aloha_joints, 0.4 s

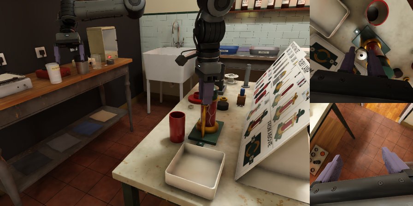R joints 29 -2 57 77 66 -101 22, 455 -475 251, 44 37 -82, 64 -77 0, 94. L joints 66 20 -111 71 -56 -12 -96, 467 144 165, 0 0 -100, -84 -55 0, 31. Torso joints 771. Base. Camera 1062 279 415, -80 -44 -40, -46 89 -4
[1.159, 0.357, -1.933, 1.246, -0.975, -0.216, -1.667, 0.33, 0.507, -0.027, 0.991, 1.347, 1.153, -1.762, 0.382, 1.00, 0.771, 0.000, 0.000, 0.000]

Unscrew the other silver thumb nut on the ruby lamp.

[1.286, 0.292, -2.188, 1.276, -0.832, -0.075, -2.418, 0.22, 0.508, -0.028, 0.993, 1.346, 1.153, -1.760, 0.380, 1.00, 0.772, 0.000, 0.000, 0.000]
